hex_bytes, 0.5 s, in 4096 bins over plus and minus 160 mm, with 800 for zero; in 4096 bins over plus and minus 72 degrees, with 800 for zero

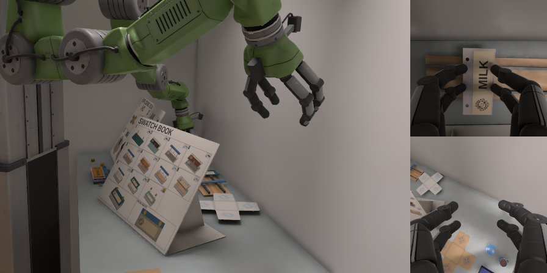R 153 96 684, 42 79 45, 73 0 -68, 63, tips 18 -40 147, 18 40 147, -18 40 147, -18 -40 147. L -47 435 1683, 24 97 7, 29 0 -96, 36, tips 18 26 147, 18 -26 146, -18 -29 147, -18 29 147. Base. Camera 496, 1 22 97, 100 -6 0

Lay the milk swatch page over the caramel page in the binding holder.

8008008008008008007DD8008008008008008008008008008008008009218A92D07F887580CB6E80080080080080080080082A7F58007DB7F3800800800
